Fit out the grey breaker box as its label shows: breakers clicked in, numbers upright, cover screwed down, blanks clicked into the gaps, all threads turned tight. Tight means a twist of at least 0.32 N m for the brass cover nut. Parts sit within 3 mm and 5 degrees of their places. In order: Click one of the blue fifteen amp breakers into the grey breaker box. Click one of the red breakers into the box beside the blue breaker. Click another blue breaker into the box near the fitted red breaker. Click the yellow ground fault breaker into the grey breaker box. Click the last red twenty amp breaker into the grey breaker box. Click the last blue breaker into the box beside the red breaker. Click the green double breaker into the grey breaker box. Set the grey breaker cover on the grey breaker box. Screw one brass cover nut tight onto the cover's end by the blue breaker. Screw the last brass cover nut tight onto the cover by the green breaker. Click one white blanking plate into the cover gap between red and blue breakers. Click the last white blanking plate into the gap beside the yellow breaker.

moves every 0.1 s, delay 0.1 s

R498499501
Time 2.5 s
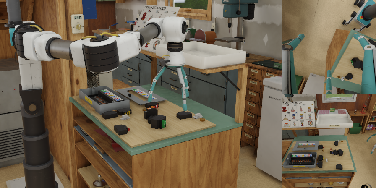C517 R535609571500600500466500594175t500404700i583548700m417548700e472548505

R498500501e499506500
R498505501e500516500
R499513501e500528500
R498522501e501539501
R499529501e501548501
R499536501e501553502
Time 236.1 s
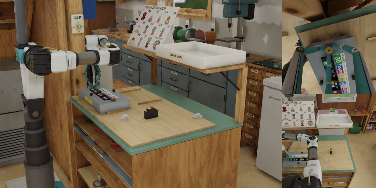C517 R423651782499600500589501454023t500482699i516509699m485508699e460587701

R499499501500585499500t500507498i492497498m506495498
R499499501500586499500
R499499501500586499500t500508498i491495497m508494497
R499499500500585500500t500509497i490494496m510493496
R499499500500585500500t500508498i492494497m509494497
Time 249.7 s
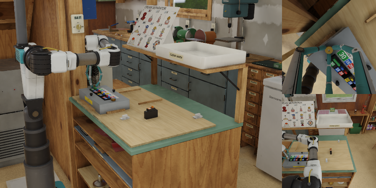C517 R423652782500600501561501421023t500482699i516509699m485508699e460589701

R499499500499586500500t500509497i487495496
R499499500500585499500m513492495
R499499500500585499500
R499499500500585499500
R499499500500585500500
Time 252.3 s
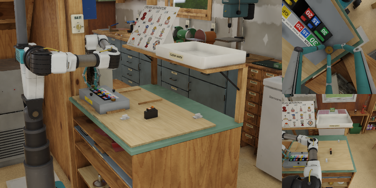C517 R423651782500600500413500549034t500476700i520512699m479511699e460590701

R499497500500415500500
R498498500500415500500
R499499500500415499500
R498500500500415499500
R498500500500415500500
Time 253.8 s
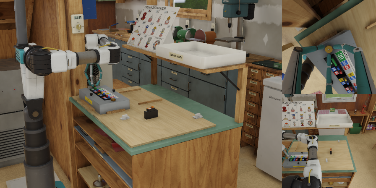C517 R423650782500600500595500469035t500476700i520512699m479511699e460584701

R499501500500414500500
R499503501500414500500
R499504501500415500500
R499505501500415500500t500503500i498498500m502499500
R498503500500415500500t500509500i493496500m507496500
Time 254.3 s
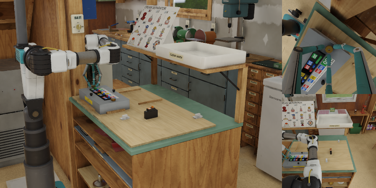C517 R423651782500600500569500573035t500476700i520512699m480511699e460585701

R498501500500419500500t500501500i498499500m502500500
R498500500500439500500t500505498i493496498m507496498
Rt500509497i489492496m511494496
Rt500510497i487492495m513493496
R499499500t500507498i490493496m510496497
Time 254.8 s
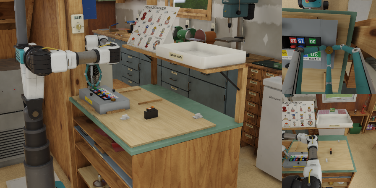C517 R423652782500600500492500600023t500483699i515510699m484508699e460584701

hold
Ri491492496m511496496
R499499500500504500500
R499499500500524500500t500507498i490491496m512496496
R499499500500549500500
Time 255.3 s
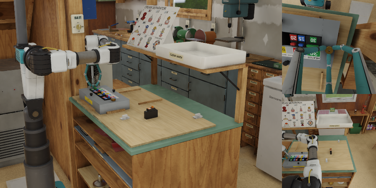C517 R423652782500600500491500600023t500483699i515510699m485508699e461584701

R498499500500569500500t500508498i488492496m511494497
R498499500500579500500i486494496
R498499500500583500500i486494495m510492496e500506500
R498499500500585500500i486494495
R499499500500585500500t500509497m511493496
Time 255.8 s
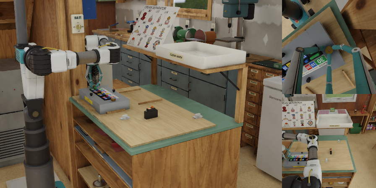C517 R423652781500600500572500569023t500483699i516509699m485509699e461585701

R499499501500585500500
R499499501500585500500
R499499501500586500500
R499499500500586500500
R499499500500586500500
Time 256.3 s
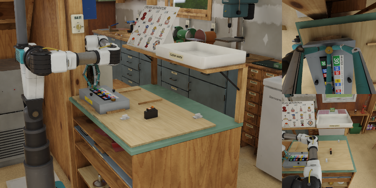C517 R423652782500600500594500465023t500482699i515509699m485508699e461586701

R499499500500585500500
R499499500500585500500e498508502
R499499500499585500500
R499499500499586500500
R499499500500586500500
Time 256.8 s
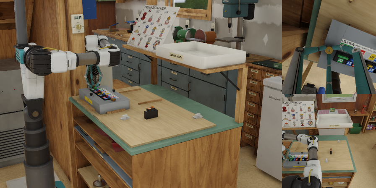C517 R423652782500600500521501402023t500482699i515509699m485508699e460588701

R499499500500586499500
R499499500500585499500
R499499500499585500500
R499499500500585500500
R499499500500585500500
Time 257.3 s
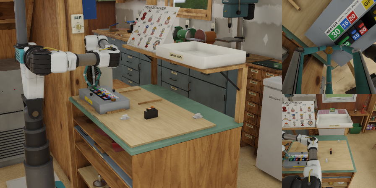C517 R423652782500600500421500439023t500483698i515510699m485509699e460590701

R499499500500585500500
R499499500500585500500
R499499500500586500500
R499499500500582500500t500506498i490495497m509495497
R499499500500561500500t500502499i497498499m503498499
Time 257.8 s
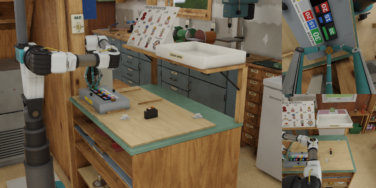C517 R423652782500600500410500544023t500483698i515510699m485509699e460592701

R499499500500537500500t500499500i501500500m499500500
Rt500499500i501501500m499500500
Rt500498500i501501500m498501500
Rt500498500i501502500m498501500
Rt500498500m498501500
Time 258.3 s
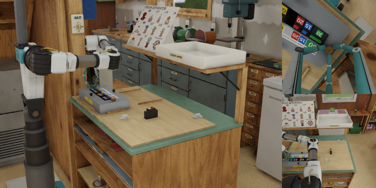C517 R423652782500600500446500584027t500481698i518510699m483510699e459593701

Ri501501500m498501500
Rt500498501i502500500m498501500
R498499500500495500500
R498497500500475500500
R498495500500451500500t500499500m499500500
R499494500500431500500e500495501
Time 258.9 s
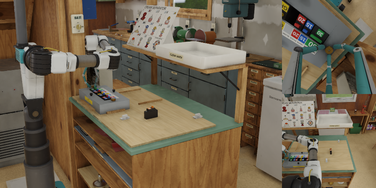C517 R423652782500600500431500572034t500477699i520512699m480512699e459592701

R499494500500420500500
R499496500500416500500
R499497500500415500500
R499499500500415499500
R499499500500415499500
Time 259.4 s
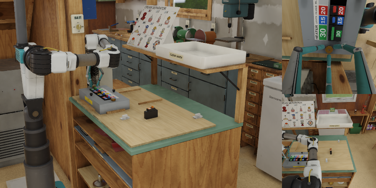C517 R423650782500600500401500485035t500476699i520512699m479512699e460590701

R498499500500415500500
R498499500500415500500
R498500500500415500500
R499499501500415500500
R499499500500414500500
